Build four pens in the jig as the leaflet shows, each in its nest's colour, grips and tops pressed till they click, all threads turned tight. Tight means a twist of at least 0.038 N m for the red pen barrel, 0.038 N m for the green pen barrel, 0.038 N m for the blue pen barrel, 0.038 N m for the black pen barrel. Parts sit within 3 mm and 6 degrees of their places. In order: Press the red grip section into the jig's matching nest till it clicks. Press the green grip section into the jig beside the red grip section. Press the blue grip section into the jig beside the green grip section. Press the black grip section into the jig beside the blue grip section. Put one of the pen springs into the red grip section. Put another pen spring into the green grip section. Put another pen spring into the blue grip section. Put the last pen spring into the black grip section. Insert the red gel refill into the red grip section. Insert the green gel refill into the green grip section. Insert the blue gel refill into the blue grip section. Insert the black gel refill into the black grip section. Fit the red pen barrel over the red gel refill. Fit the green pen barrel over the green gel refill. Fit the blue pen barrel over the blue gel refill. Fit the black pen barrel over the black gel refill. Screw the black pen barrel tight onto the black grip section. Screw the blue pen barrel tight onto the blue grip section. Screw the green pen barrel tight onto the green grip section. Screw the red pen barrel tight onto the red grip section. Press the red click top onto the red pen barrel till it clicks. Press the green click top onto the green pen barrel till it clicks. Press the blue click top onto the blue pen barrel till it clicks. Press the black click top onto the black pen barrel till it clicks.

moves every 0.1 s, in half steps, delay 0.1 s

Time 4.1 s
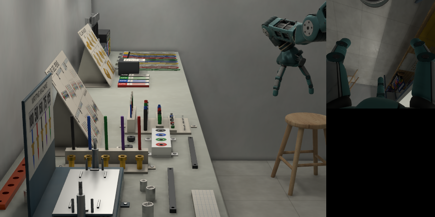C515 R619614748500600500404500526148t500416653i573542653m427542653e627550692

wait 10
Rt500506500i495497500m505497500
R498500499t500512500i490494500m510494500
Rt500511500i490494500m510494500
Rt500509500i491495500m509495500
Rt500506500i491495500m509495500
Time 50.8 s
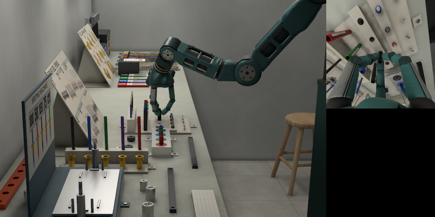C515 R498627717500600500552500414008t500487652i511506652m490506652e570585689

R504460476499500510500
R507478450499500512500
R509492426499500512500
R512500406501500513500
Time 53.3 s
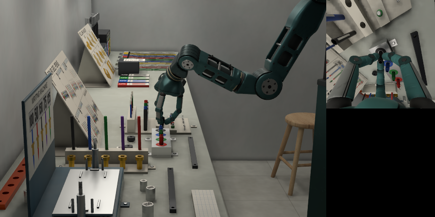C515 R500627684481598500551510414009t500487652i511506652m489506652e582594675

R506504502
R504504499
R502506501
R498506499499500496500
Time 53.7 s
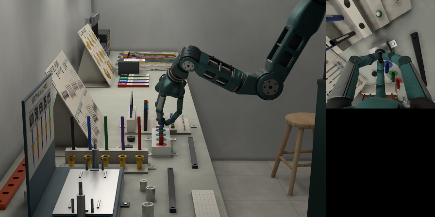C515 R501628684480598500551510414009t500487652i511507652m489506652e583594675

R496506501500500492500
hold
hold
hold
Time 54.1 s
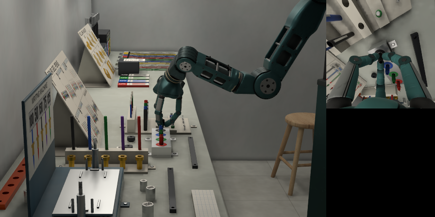C515 R500629685484599500551508414009t500487652i511507652m489506652e581593675

R496502499501500490500t500511494i487492492m512492492
R492504500501500480500t500520488i476486482m524485483
R488506499500500477500t500527481i468481472m532481472
R490506499499500481500m532481472
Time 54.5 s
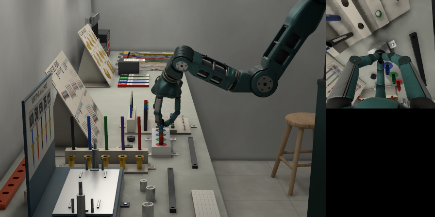C515 R500629684491600500551505414007t500488651i510506651m490506652e577591675

R494510498499500489500t500526482m532481472
R499514498501500496500i470482474m532481472
R502520499m532481472
R502526499
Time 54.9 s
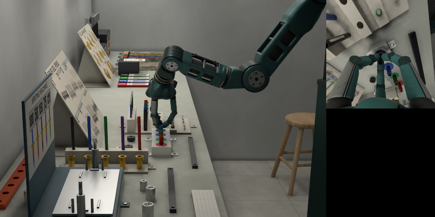C515 R499631684500600500552500414006t500489650i509505651m490506651e572587674

R502528499
R502526499
R501514498
R499504498
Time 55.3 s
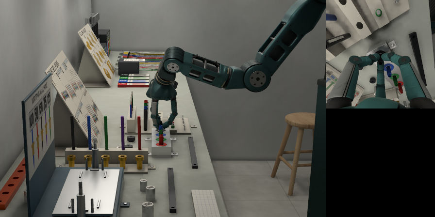C515 R499631684499600500552501414005t500489650i509505650m490506651e572588674

R498498499
R498494499
Rt500525483i469482473
hold
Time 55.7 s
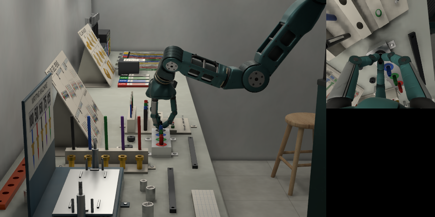C515 R499631684500600500552500414006t500489651i509505651m490506651e572588674

hold
R500500500500500500500
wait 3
Rt500516491i480488486m521488485
Rt500503499i496498498m504498498
Rt500499500i501500500m499500500
Rt500499500
Rt500499499i501500499m499501499
Rt500498499i501501499m499501499
hold
hold
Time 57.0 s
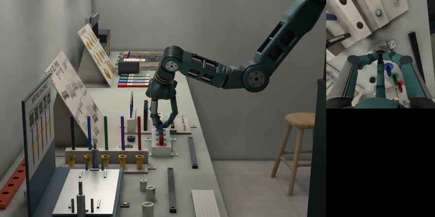C515 R499631684500600500552500414012t500485651i512507651m488507651e572587674

R500496500t500501500
R500486500t500501500i501500500m499501500
R498474499t500499501i502501501m497502501
R500464500t500497501i502501501
R503460503t500500502i500500502m500500502
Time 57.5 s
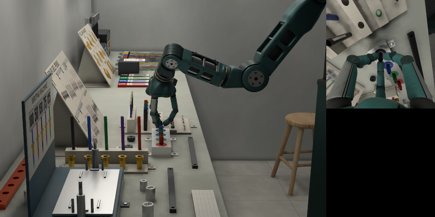C515 R499627684500600500552500414015t500485651i514508651m486508651e571587674

R511470511t500506498i491495496m510494496
R524482525t500499501i501500501m500500501
R543494542500500500500t500499501i501501501m499500501
R556504556
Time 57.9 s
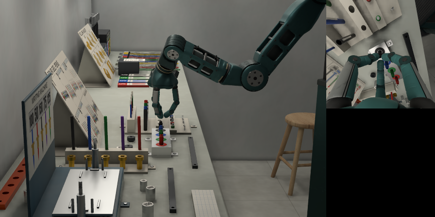C515 R501622686500600500552500414007t500487651i510506650m490506650e572587675

R564518564
R562532564
R555546558
R544548545
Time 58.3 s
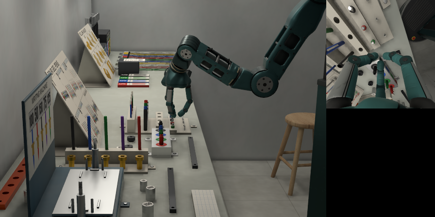C515 R514626700500600500552500414014t500485653i513508652m487508653e586595681

R528538528
R514524516
R504512507
hold
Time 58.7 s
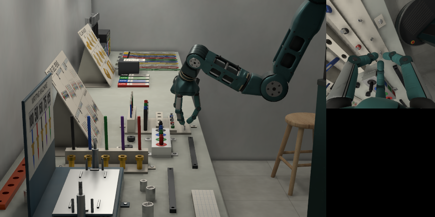C515 R520633706500600500552500414014t500485653i513508652m487508653e591597682

R501502498
hold
hold
hold
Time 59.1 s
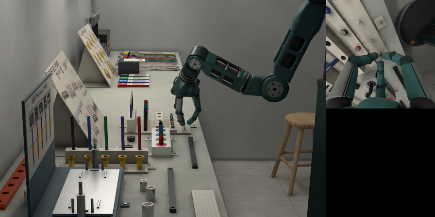C515 R520633706500600500552500414014t500485653i513508652m487508653e591597682

R500508500
R500518500
R500524500
R500522500t500503500i498499500m503498500
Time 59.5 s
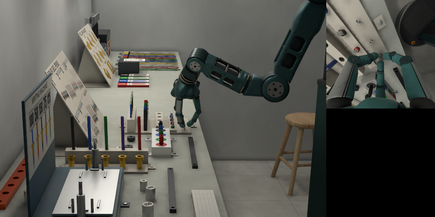C515 R520636706500600500552500414014t500485653i513508652m487508653e592598682

R500514500t500505500i496498500m505497500
R500508500t500505500
Rt500505500i496498500m505497500
Rt500505500i496498500m505497500
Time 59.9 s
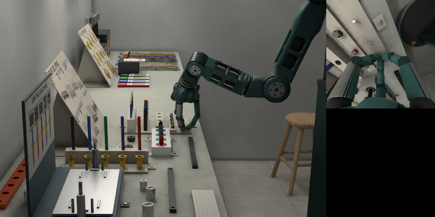C515 R520639706500600500552500414005t500489653i510506652m491505653e592598682

Rt500501500i499500500m501499500
Rt500504497i495497497m505497496
hold
Ri496498497
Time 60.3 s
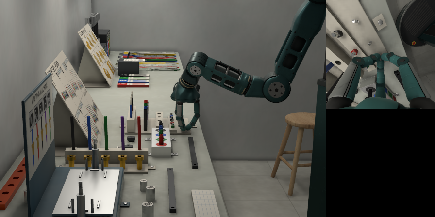C515 R520639706500600500552500414002t500491653i509505653m492504653e592598682

R500498500t500503499m504498498
R500490500
R500476500
R499456498
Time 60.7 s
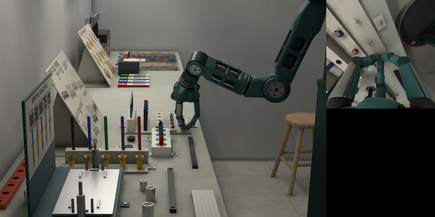C515 R520637706500600500552500414002t500491653i509505652m492504652e592598682

R496438491
R491432473
R484436452
R474454427
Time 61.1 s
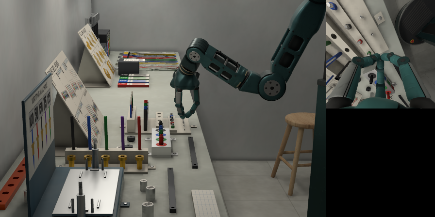C515 R518624700500600500552500414002t500491653i509505652m492504652e586595681

R468472409
R465488398
R464496395
R464500395
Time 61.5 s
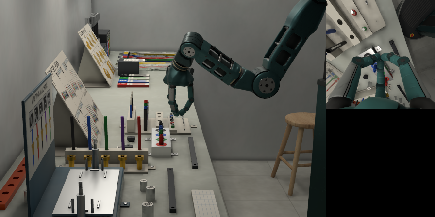C515 R511620680500600501552500414002t500491653i509505652m492504652e579592673

R463500397
R463500397
R465500398
R469500407
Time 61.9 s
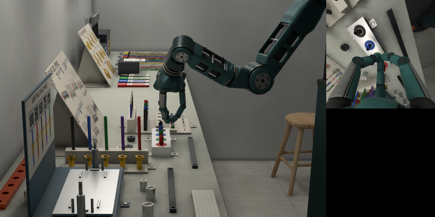C515 R503620659500600501552500414002t500491653i509505652m492504652e571585663

R473502423
R481508447
R489512470
R497510489
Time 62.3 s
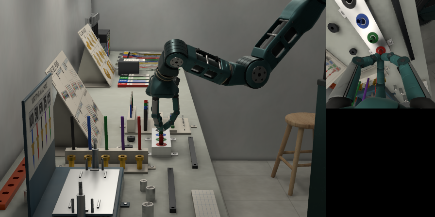C515 R499621647500600501552500414002t500491653i509505652m492504652e567580656

R499506498
hold
hold
hold
R500504500
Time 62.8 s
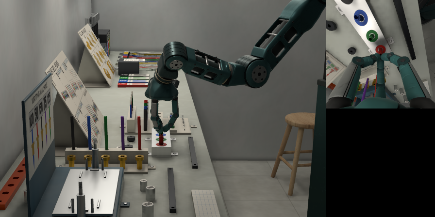C515 R499622646500600500552500414002t500491653i509505652m492504652e567580656

R500506500
R500510500
R500510500
R500510500
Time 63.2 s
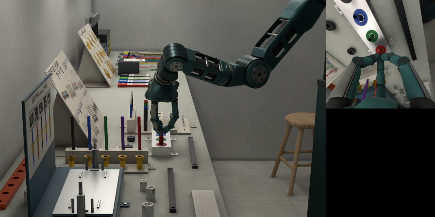C515 R499624646500600500552500414002t500491653i509505652m492504652e567580656

R500510500
hold
Rt500504498i497498499
hold
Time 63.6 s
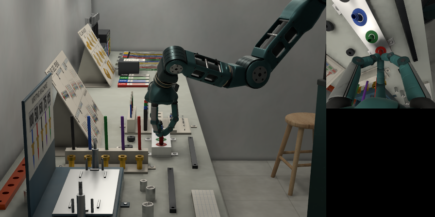C515 R499625646500600500552500414002t500491653i509505652m492504652e567581656

hold
Rt500502499i498499499m502499499
Rt500499500i500500499m500500501
Ri501500500m499501500
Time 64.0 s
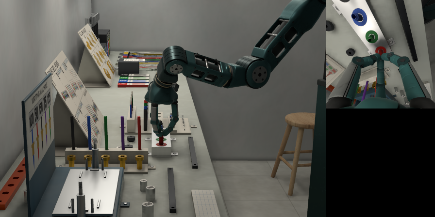C515 R499625646500600500552500414003t500491653i509505652m492504653e567581656

Rt500498500i501501500m499501500
Rt500498500i502501500m498501499
Rt500497500i503502500m497502500
Rt500496500m496502500
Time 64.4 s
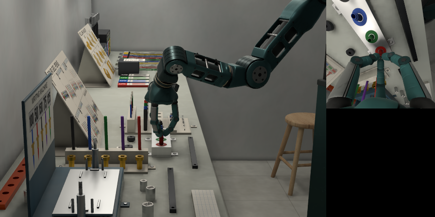C515 R499625646500600500552500414007t500488653i511506652m491505653e567581656

Ri501501500
hold
hold
R500494500
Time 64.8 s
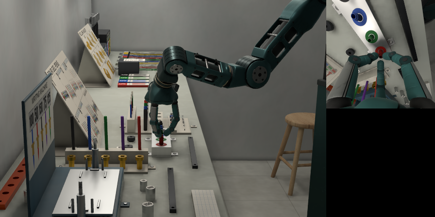C515 R499625646500600500552500414013t500485653i513507652m487507653e567581656

R500484500
R504480509
R508484523i501500500
R514490547
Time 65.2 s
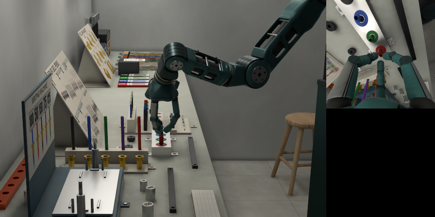C515 R499622648500600500552500414013t500485653i513507652m487507653e568581657

R522496574
R528498596
R532500608
R533500610
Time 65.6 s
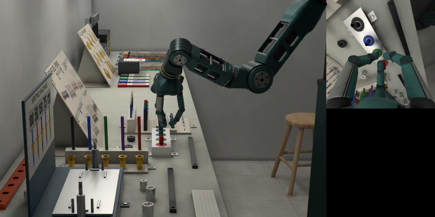C515 R505621666500600500552500414014t500485653i513508652m487507653e573588667

R532500612
R532500612
R532500612
R533506610
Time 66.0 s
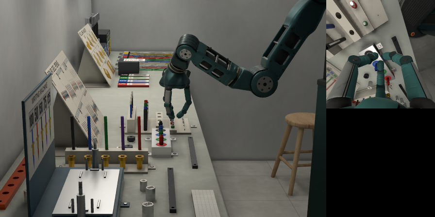C515 R512622690500600500552500414014t500485653i513508652m487507653e580593677

R531512610
R531528603
R527546592
R523552570
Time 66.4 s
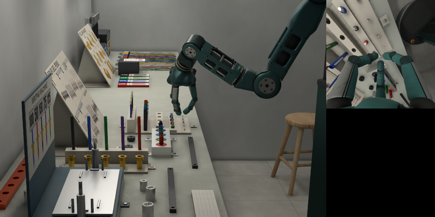C515 R518627711500600500552500414014t500485653i513508652m487507653e586595685

R513540545
R506526524
R502512509
R502506501
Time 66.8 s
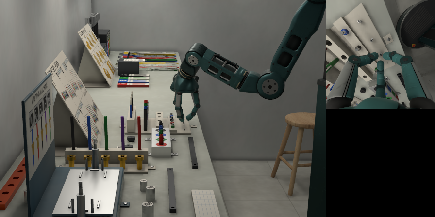C515 R520633717500600500552500414014t500485653i513508652m487507653e589596687

hold
hold
hold
R498508499
R500516500
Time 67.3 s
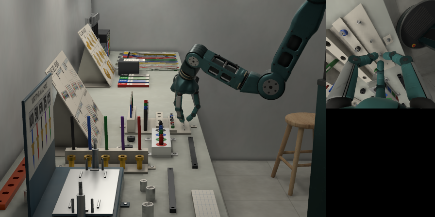C515 R520634717500600500552500414014t500485653i513508652m487507653e590596686

R500522500
R500522500t500503500i498499500m503498500
R500516500t500505500i496498500m505497500
R500508500t500505500
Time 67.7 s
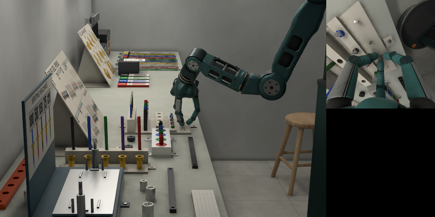C515 R520638717500600500552500414011t500486653i513507652m488507653e591597686

Rt500505500i496498500m505497500
Rt500505500i496498500m505497500
Rt500501500i498499500m501499500
Rt500504497i496497497m505497496
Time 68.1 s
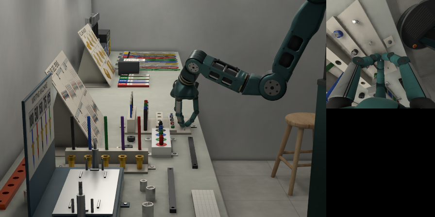C515 R520638717500600500552500414003t500491654i510506653m492504654e591597686

Rt500504497
hold
R500498500
R500490500
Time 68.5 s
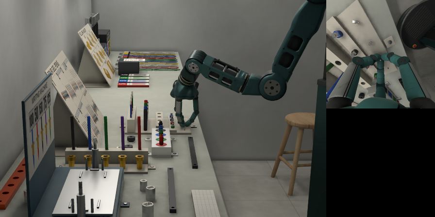C515 R520639717500600500552500414002t500491652i509505652m493504652e591597686

R500478500
R499456498
R496438491
R491430473
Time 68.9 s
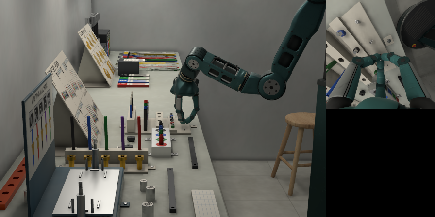C515 R520632717500600500552500414002t500491652i509505652m493504652e589596686

R484436452
R473452429
R468472411
R464488402
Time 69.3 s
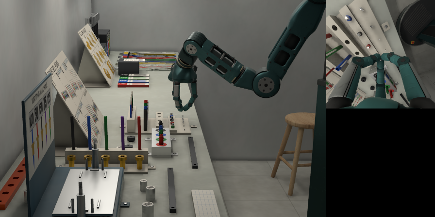C515 R515621706500600500552500414002t500491652i509505652m493504652e582593682

R463496397
R463500397
R463500397
R463500397
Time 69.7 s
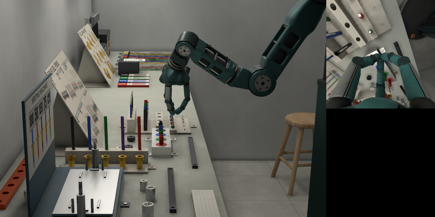C515 R508620685500600501552500414002t500491652i509505652m493504652e575590673

R464500400
R468500409
R472502424m504498499
R480508449
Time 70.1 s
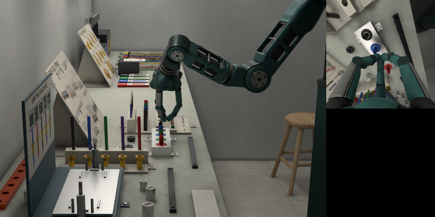C515 R501620665500600501552500414002t500491652i509505652m493504652e569584664

R489512470
R495510488
R499506498
hold
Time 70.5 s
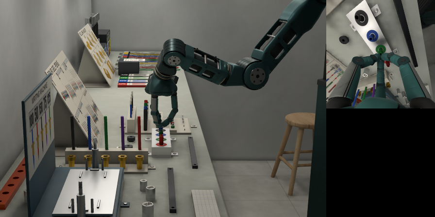C515 R498622659500600500552500414002t500491652i509505652m493504653e568583662

hold
hold
R500504500
R500508500
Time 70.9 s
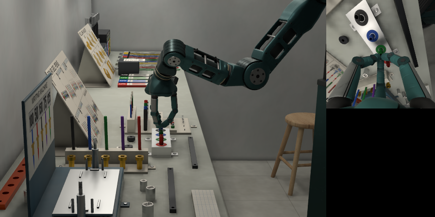C515 R498622659500600500552500414002t500491652i509505652m493504653e568583662

R502510501
R502510501m505498497
R500510500
R500508500
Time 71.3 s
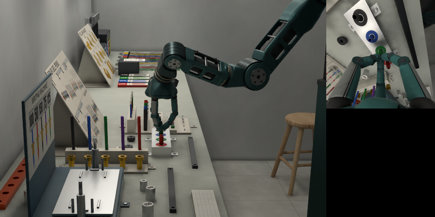C515 R499624659500600500552500414002t500491652i509505652m493504653e569583663

R500506500
hold
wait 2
Rt500502499i498499499m502499499
Rt500499500i499500500m501500500
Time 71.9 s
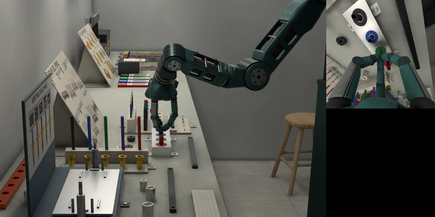C515 R498625659500600500552500414002t500491652i509505652m493504653e569584663

Ri501500500m499500500
Rt500498500i502501500m499501500
Rt500498500i502501500m498501500
Rt500497500i503502500m497502500
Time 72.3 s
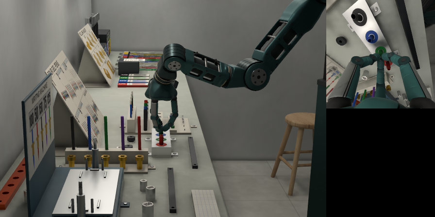C515 R499625659500600500552500414006t500489653i511506652m491505653e569584663

Rt500496500m496502500
Ri501501500m496502500
hold
hold
